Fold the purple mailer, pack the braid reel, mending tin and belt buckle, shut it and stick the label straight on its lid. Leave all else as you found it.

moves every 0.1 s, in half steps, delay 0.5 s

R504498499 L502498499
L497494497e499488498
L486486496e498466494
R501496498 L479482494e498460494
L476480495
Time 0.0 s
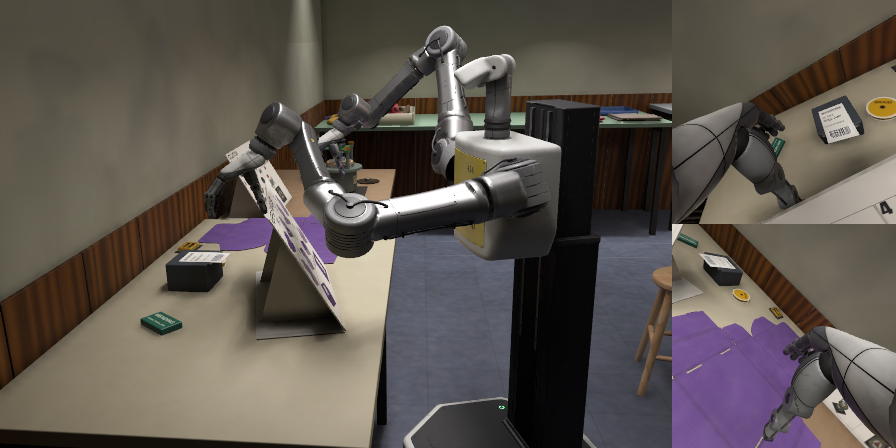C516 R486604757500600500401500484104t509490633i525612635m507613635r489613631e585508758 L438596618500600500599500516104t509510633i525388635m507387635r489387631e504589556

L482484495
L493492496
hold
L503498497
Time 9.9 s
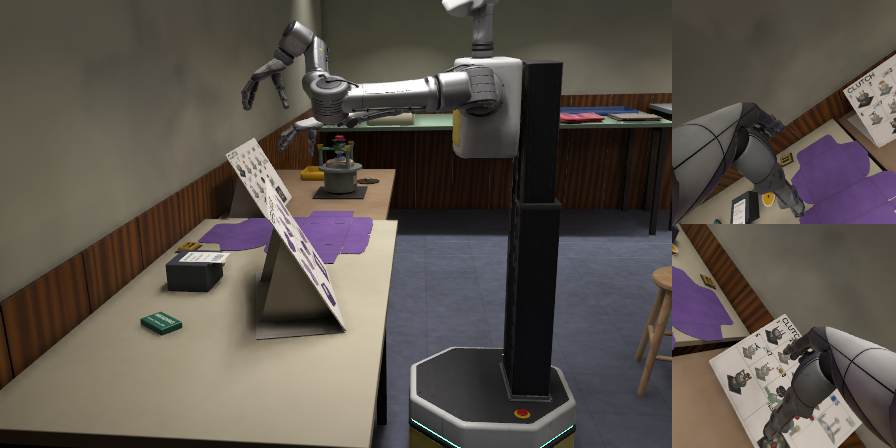C516 R455603844467594504412471462104t509490633i525612635m507613635r489613631e578563884 L443548757500600500599500489104t509510633i525388635m507387635r489387631e495537679

R492494423490484495500e457526461
R495492441493488496500e466518468
R499496461495492497500e474512476
R500494479498496499500e485506486
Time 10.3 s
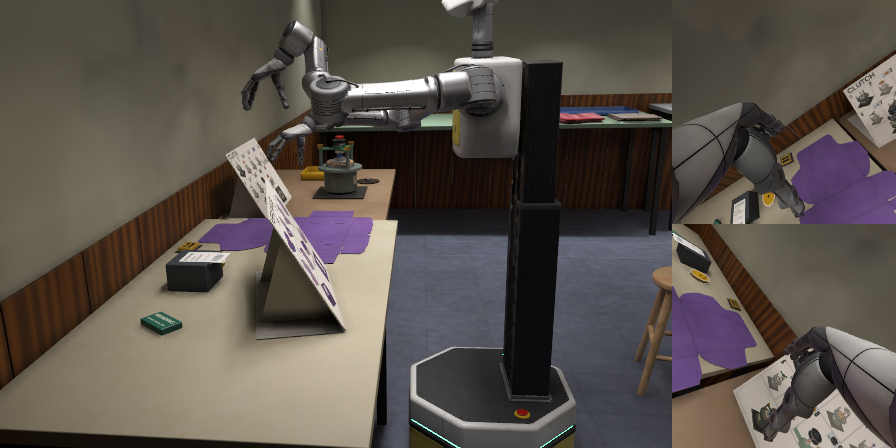C516 R449605824474596493416474453104t509490633i525612635m507613635r489613631e564575873 L443548757500600500599500489104t509510633i525388635m507387635r489387631e495537679

hold
hold
hold
hold
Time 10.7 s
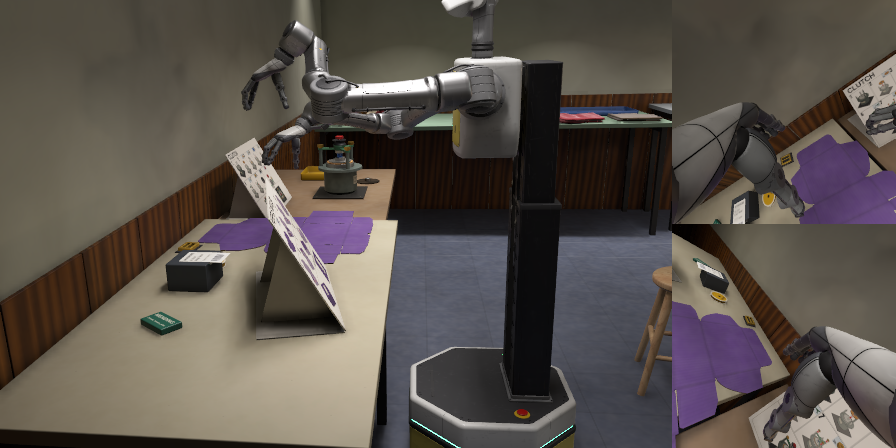C516 R448605811478597486420474446104t509490633i525612635m507613635r489613631e558579867 L443548757500600500599500489104t509510633i525388635m507387635r489387631e495537679

hold
R503496497
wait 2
R503498497
hold
B499500500
B491498499
B476495498
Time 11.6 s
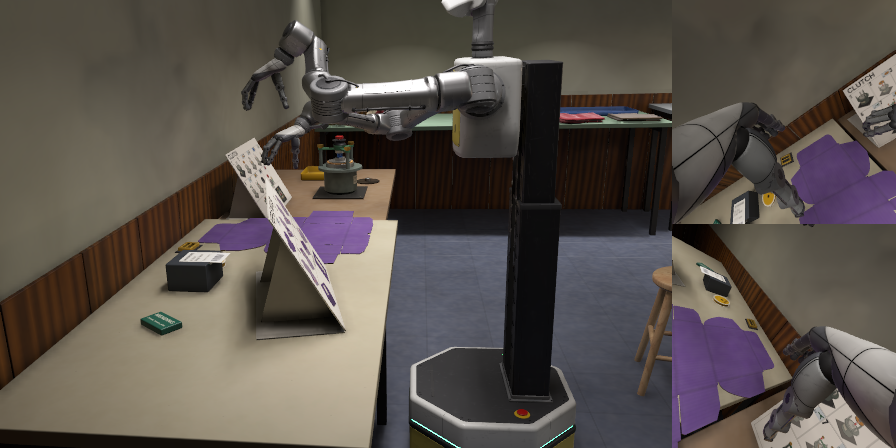C516 R448604810478597485420474446104t509490633i525612635m507613635r489613631e558580866 L443548757500600500599500489104t509510633i525388635m507387635r489387631e495537679

B460491497
B450489496
B448489495
B454490496
B467493497
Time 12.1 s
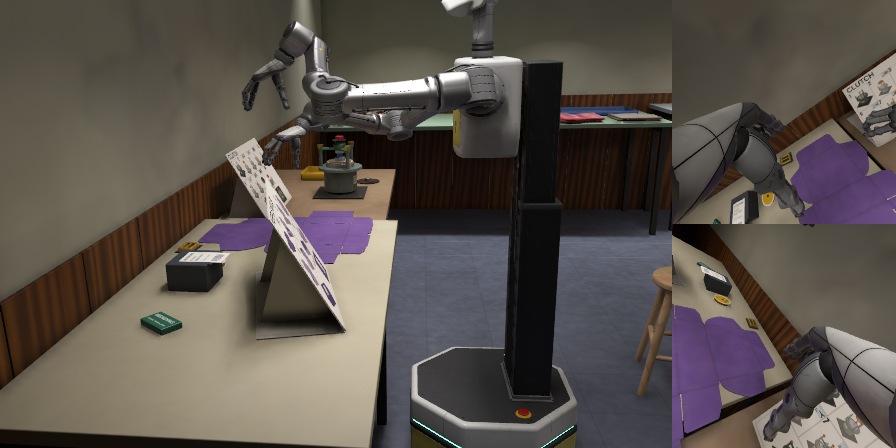C516 R453605811479597486419475447104t509490633i525612635m507613635r489613631e562580867 L448549758501600500599499488104t509510633i525388635m507387635r489387631e499537679

B484497499
hold
hold
hold
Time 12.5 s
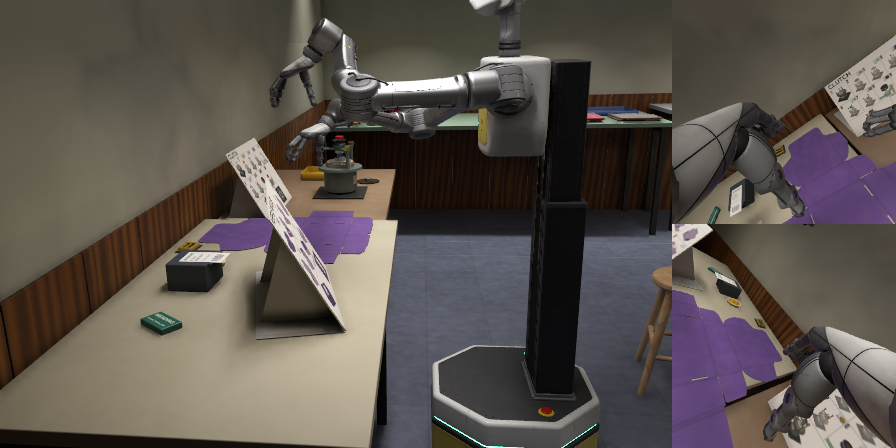C516 R475603815477596486419473447104t509490633i525612635m507613635r489613631e584580870 L470546762499600500599501487104t509510633i525388635m507387635r489387631e519537683

hold
hold
hold
hold
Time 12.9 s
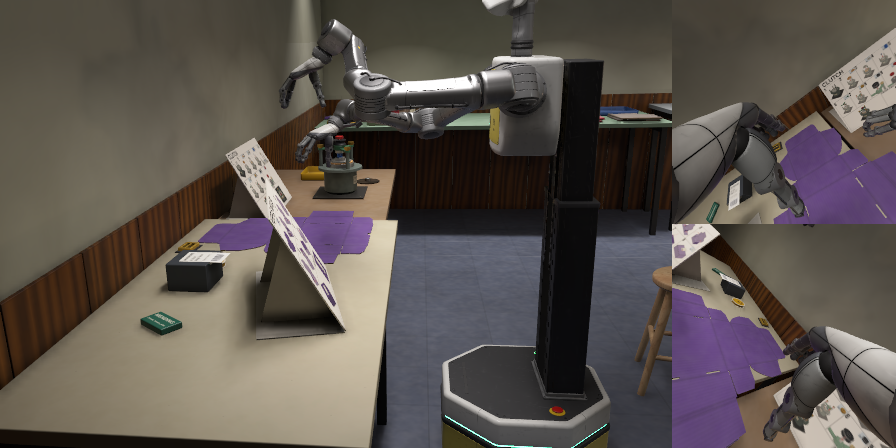C516 R477605815479597486419474448104t509490633i525612635m507613635r489613631e588580869 L471548762501600500599499487104t509510633i525388635m507387635r489387631e523538683

hold
hold
hold
Rt500502501i500502499
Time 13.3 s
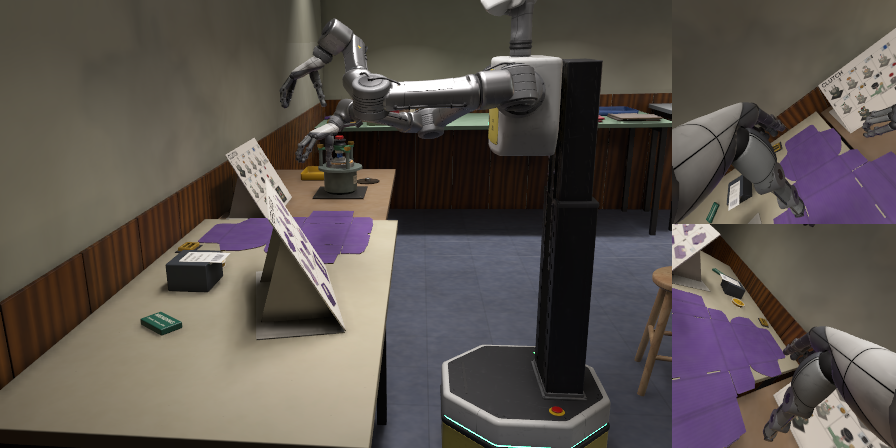C516 R478604816478596486419474448104t509490633i525612635m507613635r489613631e588580870 L473547763500600500599500487104t509510633i525388635m507387635r489387631e523537683

Rt503519504i501511496m500508499r500503499
Rt509558502i502527486m499520496r498513496
Rt516590485i503533479m499536488r496523491
Rt518593466i503528478m498542478r494532482
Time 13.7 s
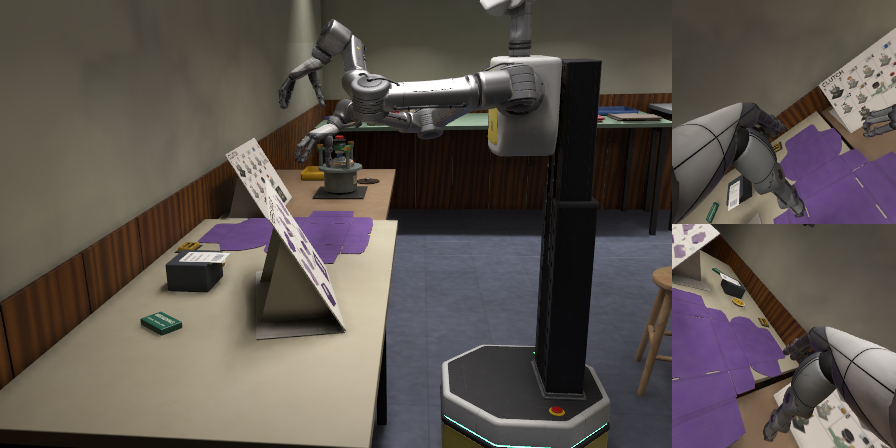C516 R478604816478597486419474448104t509490633i525612635m507613635r489613631e588580870 L472548762500600500599500487104t509510633i525388635m507387635r489387631e523537683

Rt513561467r494529479
Rm499516487
Ri501505494m500506494r498509492
Rt501505495i500504496r500504496
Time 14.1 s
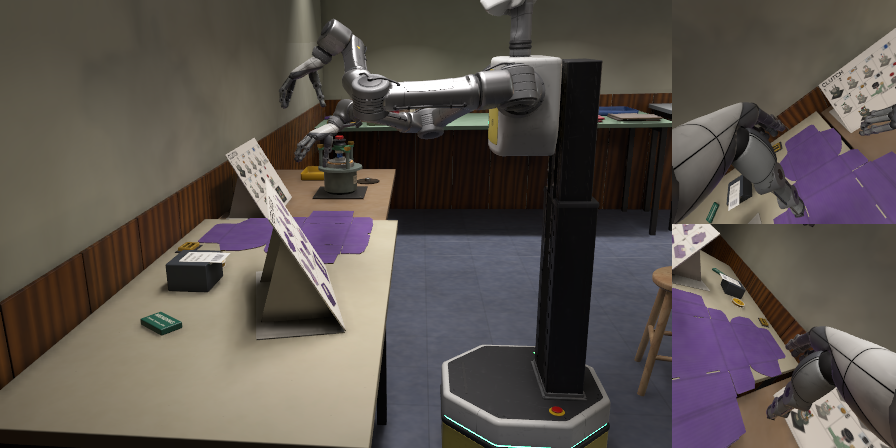C516 R478604816478597486419474448067t520558632i527642619m506641628r486631625e588580870 L472548762500600500599500487104t509510633i525388635m507387635r489387631e523537683

L507510496500502500500t500497501i500503501m500503500r500503500
L516534491500508500500t501494501i500507501m500507500r500507500
L528564488499516498500t501491500i500510500m500510500r500510500
L537586485499520498500t502489500i500510500m500511500r500511500
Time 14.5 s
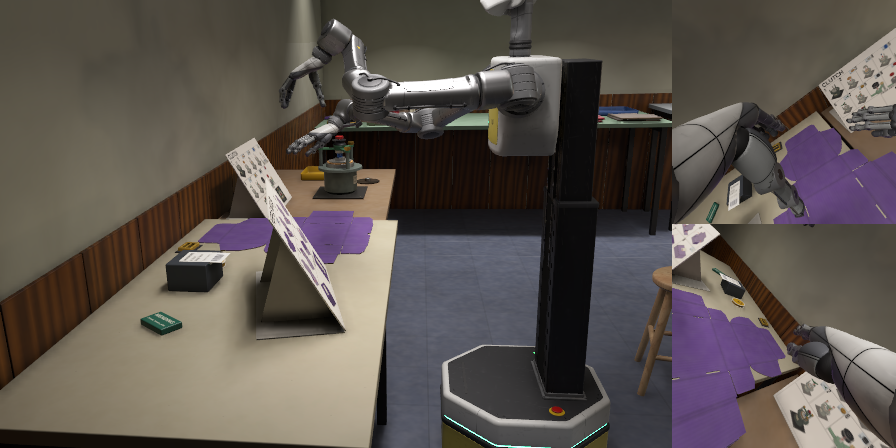C516 R478604816478597486419474448041t530601604i529652608m505664611r481655607e588580870 L472547762500600500599500487104t509510633i525388635m507387635r489387631e523537683

L543600483499522498500t500495501i500501500m500502500r500505500
L545604483499524498500t500501500i500499500m500501500r500501500
L545604485499524496500t500499500i500502500m500502500r500501500e521570450
L544604485499524496500t500493500r500502500
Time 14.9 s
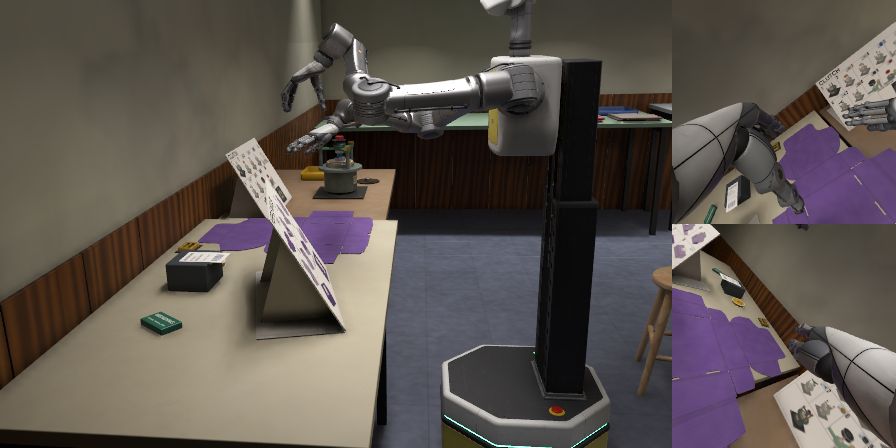C516 R478604816478597486419474448039t530605601i529655605m505666610r481657605e588580870 L475554762500600499598500482093t510504634i525395636m506394635r489393631e523543680

L543604483499524496500t501479500i499510501m500507500
L545604483501524498500t500502500i500500499m500501500
L545604483501524498500t499502500i500500499m500501500
L545604483499526498500t498510499m500498500
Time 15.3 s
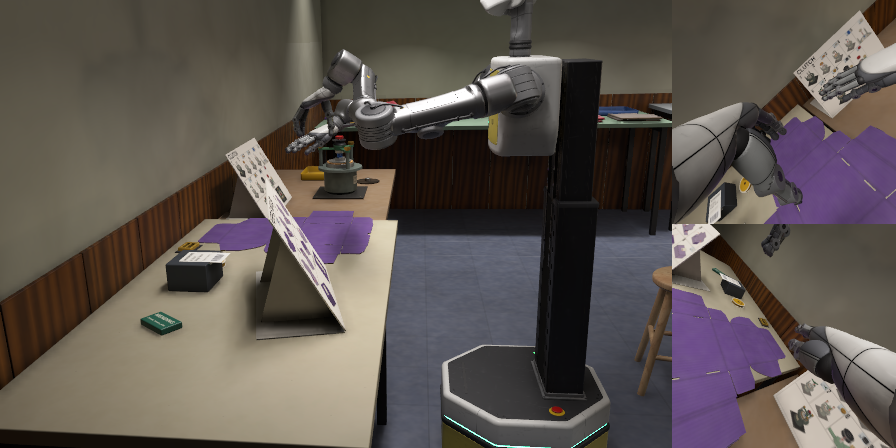C516 R478604816478597486419474448039t530605601i529655605m505666610r481657605e588580870 L484575759501600498594498466085t510500634i525398636m506398635r489399631e526558670

L544604485499526498500i500499500
L544604485499524496500e535548465
L544602485499524496500e536544466
L541596484499524498500e535540469
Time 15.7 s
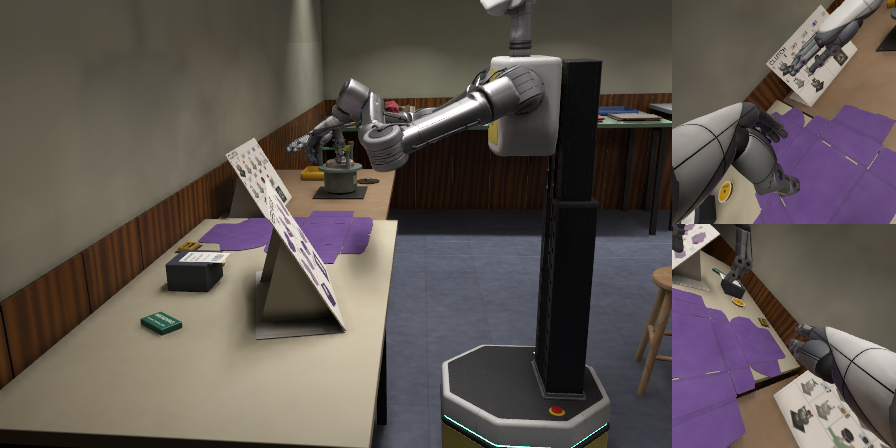C516 R478604816478597486419474448039t530605601i529655605m505666610r481657605e588580870 L492597756502600498587497450075t511493635i524402635m506402635r489401631e533572661

L537590485501522498500e532538474
L528584488501514498500
L519578492500508500500
L512572497
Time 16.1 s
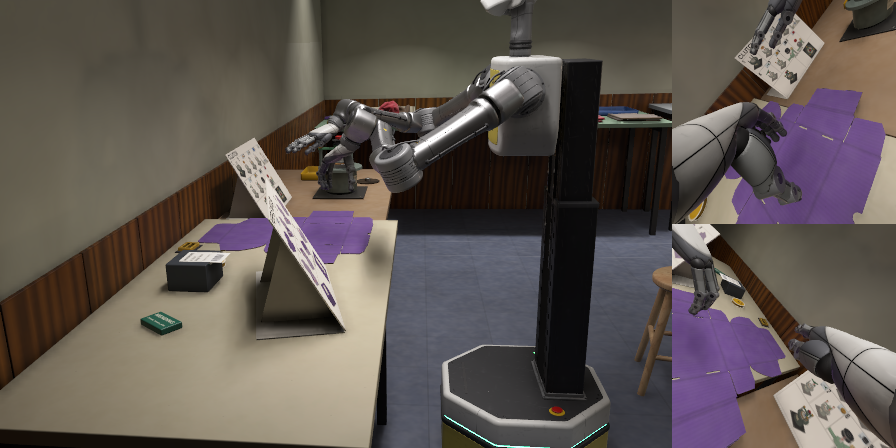C516 R478604816478597486419474448039t530605601i529655605m505666610r481657605e588580870 L501618753504600496576495435079t511497634i525401635m506402635r489401631e540582653

L506554498
L503530497
hold
L502498499
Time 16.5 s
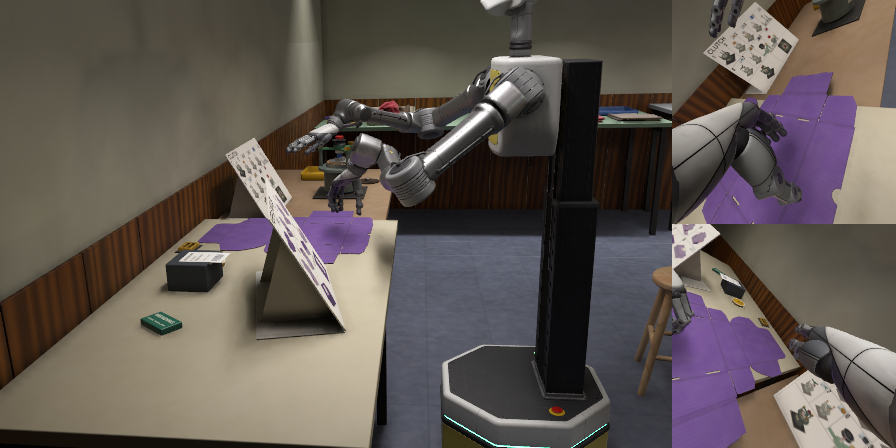C516 R478604816478597486419474448039t530605601i529655605m505666610r481657605e588580870 L507637751504600495568494427079t511497634i525401635m506402635r489401631e547590649

hold
hold
R502518508501496498500 L499508498
R503540518505490496500 L499520498
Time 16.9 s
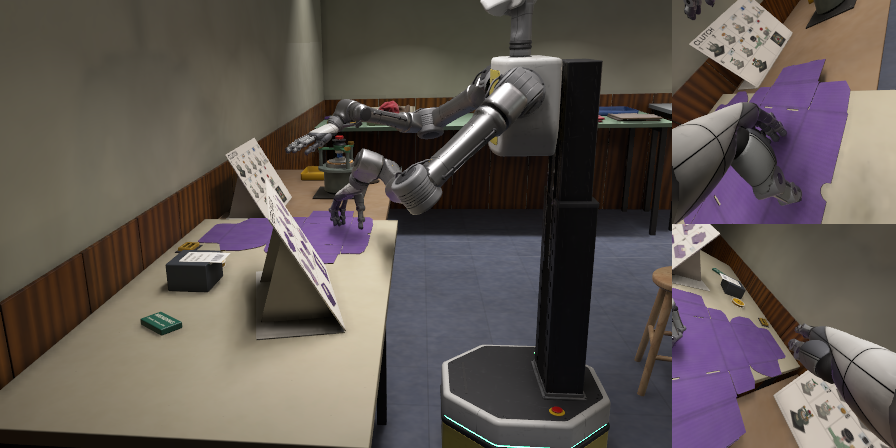C516 R478604816478597486419474448039t530605601i529655605m505666610r481657605e588580870 L507644751504600495568494427079t511497634i525401635m506402635r489401631e549594650

R504560526507486494500 L499528498
R503568530508484491500 L502526499
R503572532508482491500 L518518499
R501572533508482493500 L540516501m500498501
R501576533508482491500 L556516504i501501500m501499501
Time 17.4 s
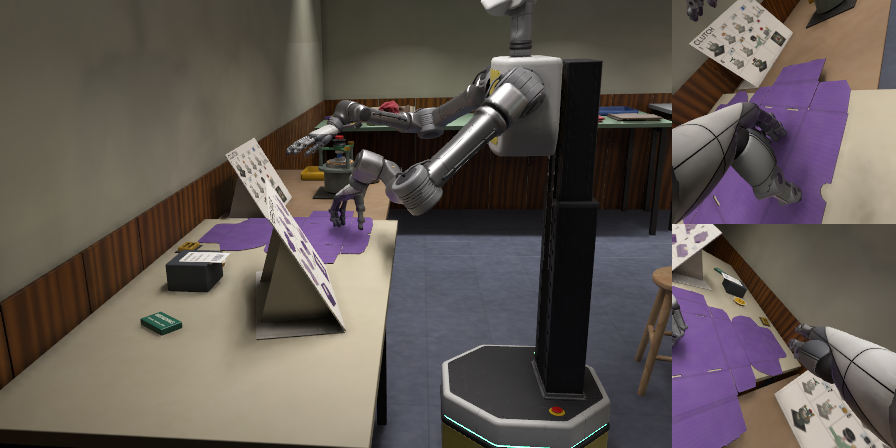C516 R478608817480597486420476445039t530605601i529655605m505666610r481657605e588580870 L507646751504600495568494427079t511497634i525401635m506402635r489401631e550595650

R504574534508482491500 L564514506
R504572534508482491500 L566514506i502502501e513514502
R503570532508482493500 L566514506i501502501m503504502
R502562527507484494500 L566514506496502493500i501503501m503505502
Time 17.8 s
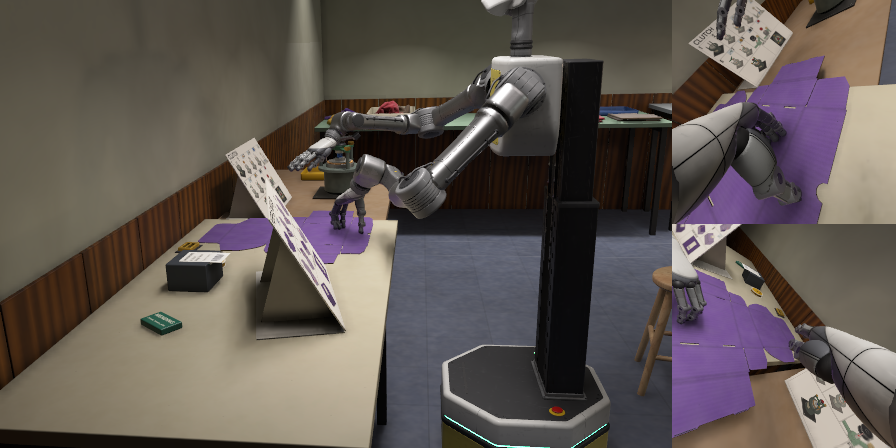C516 R478623824487599490427483434039t530605601i529655605m505666610r481657605e587579869 L509648751502600497568497427081t511497634i524399635m505400634r489401631e553598650

R502550522507488494500 L566514506m503506502
R501528512 L564514506m503508502
L558516506i501503500m502509502
L540520501m502510502
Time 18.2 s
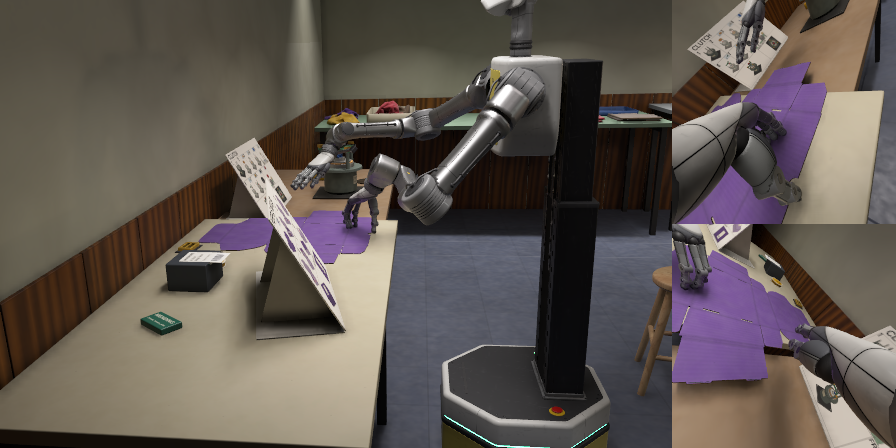C516 R479641832494600494437492423039t530605601i529655605m505666610r481657605e583581865 L522648753501600498569498427083t511497634i525399635m505397635r489401631e557601649

L522522498m502511501
R502498499 Li499500500
L509522495m502511501
Lm502512501
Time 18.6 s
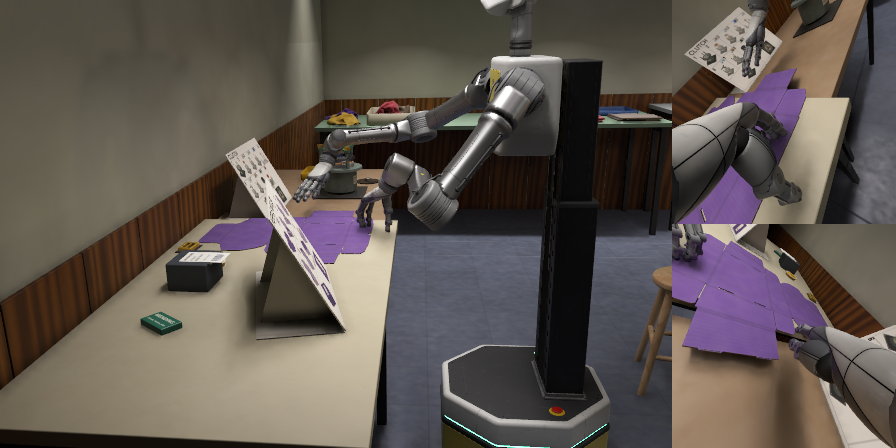C516 R479646835497600496440494421039t530605601i529655605m505666610r481657605e580582862 L531648755501600498569498427081t511497634i525402636m506397635r489401631e561606650

L509522495i499499500
hold
Li500498500m502512502
hold
Li500497499m502512501
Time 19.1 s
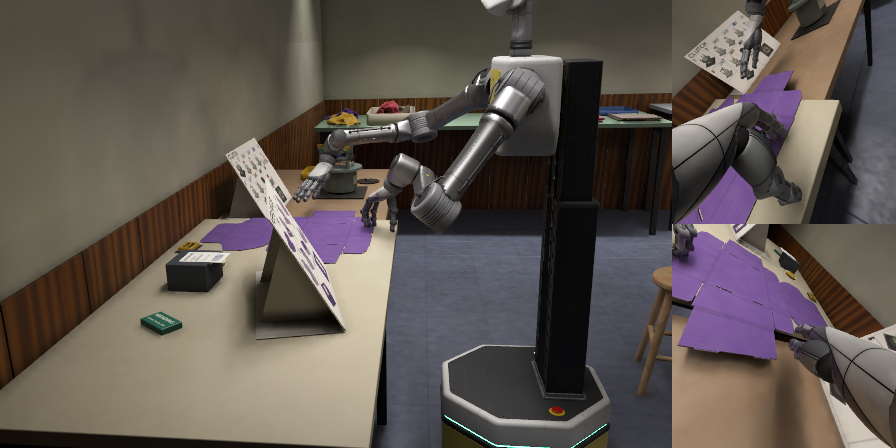C516 R480646835496600496439495421039t530605601i529655605m505666610r481657605e580582862 L533648755500600499568499427080t511497634i525403636m506399635r489401631e562607650

R499498498
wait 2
Li500501501
R502498499
Lm501512502
R506498498 L512512492493502490500
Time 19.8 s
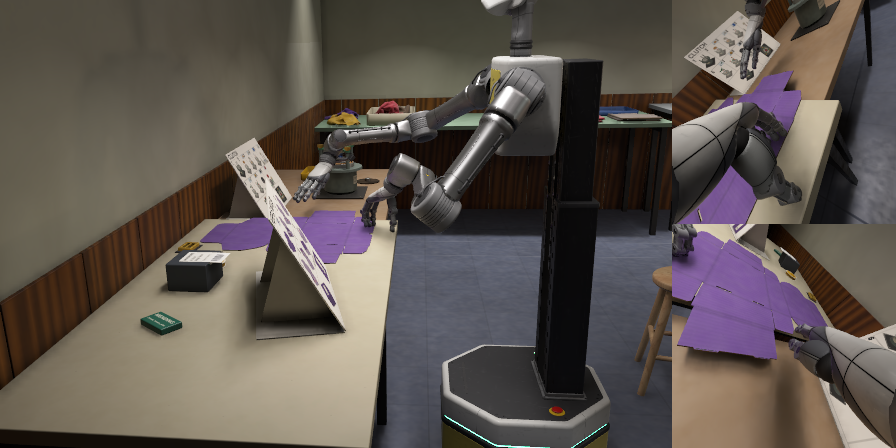C516 R479646835497600496439495421039t530605601i529655605m505666610r481657605e580582862 L533648756500600498568499427080t511497634i525401635m507401635r489401631e562607650

R516498497 L517498493492502488500
R520498496 L515490494492502488500
Lm500504501
Lm499497500
Lm499491499
Lm499491499
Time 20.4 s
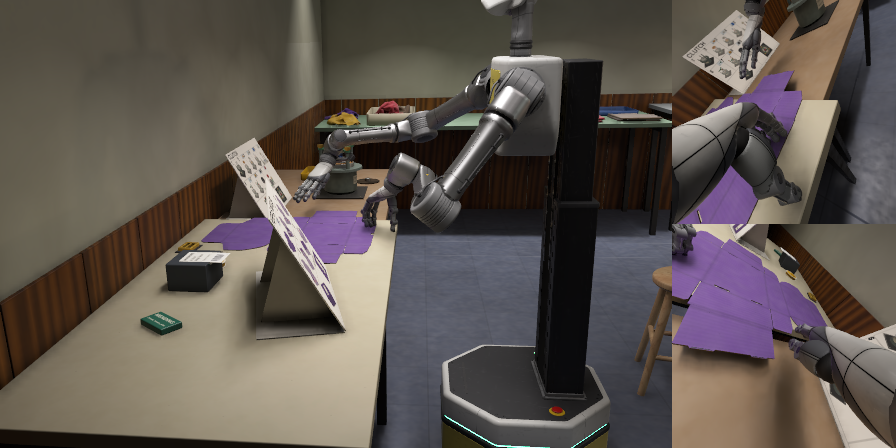C516 R480646835497600496439495421039t530605601i529655605m505666610r481657605e581582863 L534647755502600497568496427076t511497634i525401636m508407636r489401631e561606650

L504498499m499493499
hold
R504498499
hold
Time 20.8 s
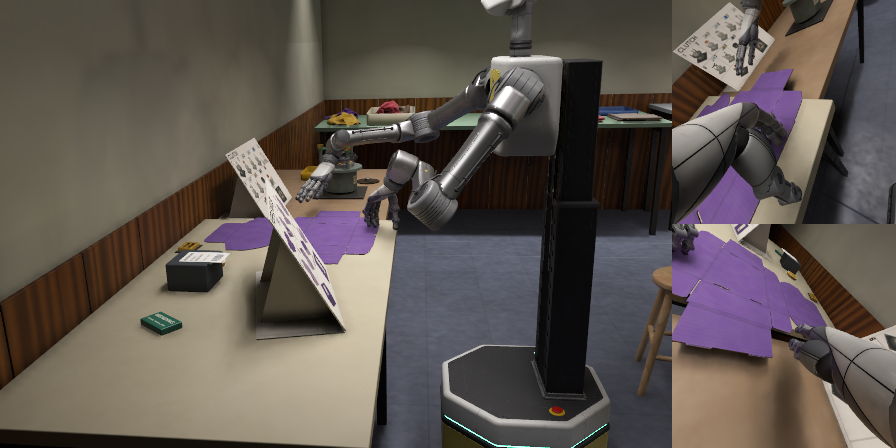C516 R482646835497600496439495421039t530605601i529655605m505666610r481657605e583582864 L535647755506600495567492427076t511497634i525402636m507408636r489401631e559605651

hold
hold
B503501500
B513504501
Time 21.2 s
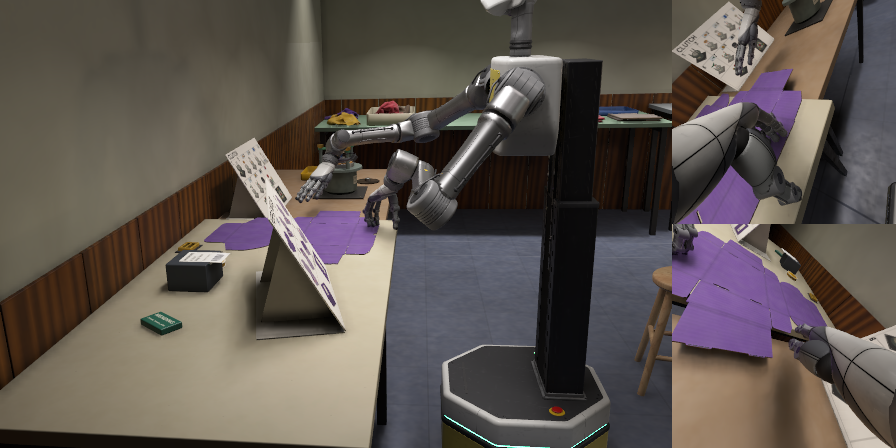C516 R482646835497600496439495421039t530605601i529655605m505666610r481657605e583582864 L536647755506600495567492426079t511497634i525402636m506401635r489401631e559605651

B526509502
B536512502
B542514502
B541514502
B534512502
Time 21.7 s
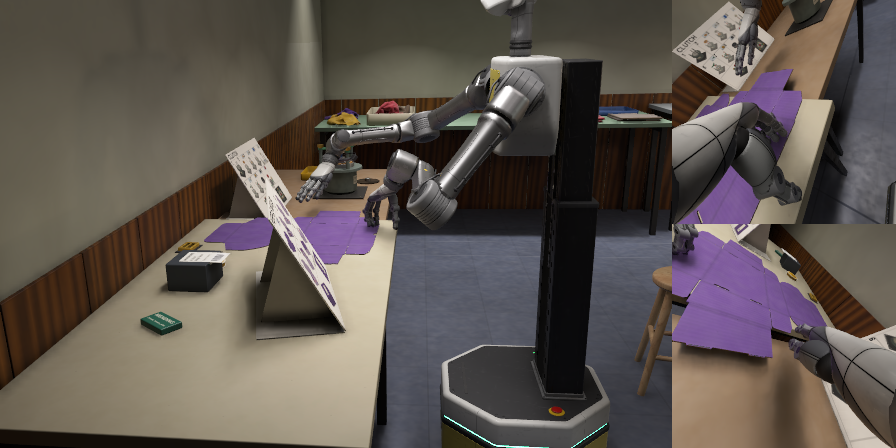C516 R481646835496600496439494421039t530605601i529655605m505666610r481657605e581582864 L534646754506600494567492427079t511497634i525402636m506401635r489401631e557605651

B523508502
Lm500499500
hold
R506496498
